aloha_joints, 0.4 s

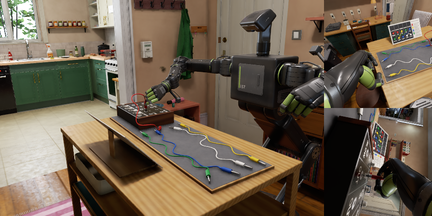R joints 94 68 -106 119 7 -31 21, 570 -254 109, 84 -29 -47, 40 90 15, 2, tips 14 34 107, 18 57 108, 7 45 63, -10 43 56, -22 42 51. L joints 93 97 -73 100 116 -67 15, 407 433 202, 4 -51 -86, -100 -3 -3, 12, tips 17 -28 106, 17 -67 108, 7 -44 74, -10 -40 66, -22 -39 59. Torso joints 337. Base. Camera 1120 924 450, -47 -84 -27, -87 49 -3
[1.627, 1.699, -1.277, 1.746, 2.016, -1.170, 0.256, 0.13, 0.017, -0.028, 0.106, 0.017, -0.067, 0.108, 0.007, -0.044, 0.074, -0.010, -0.040, 0.066, -0.022, -0.039, 0.059, 1.638, 1.194, -1.855, 2.078, 0.119, -0.546, 0.367, 0.02, 0.014, 0.034, 0.107, 0.018, 0.057, 0.108, 0.007, 0.045, 0.063, -0.010, 0.043, 0.056, -0.022, 0.042, 0.051, 0.337, 0.000, 0.000, 0.000]

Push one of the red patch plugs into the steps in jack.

[1.627, 1.697, -1.276, 1.745, 2.016, -1.170, 0.256, 0.13, 0.017, -0.028, 0.106, 0.017, -0.067, 0.108, 0.006, -0.044, 0.073, -0.010, -0.040, 0.066, -0.021, -0.039, 0.058, 1.842, 1.137, -2.022, 1.979, 0.653, -0.466, 0.136, 0.00, 0.018, 0.047, 0.100, 0.021, 0.043, 0.100, 0.007, 0.044, 0.063, -0.011, 0.042, 0.056, -0.021, 0.042, 0.051, 0.337, 0.000, 0.000, 0.000]
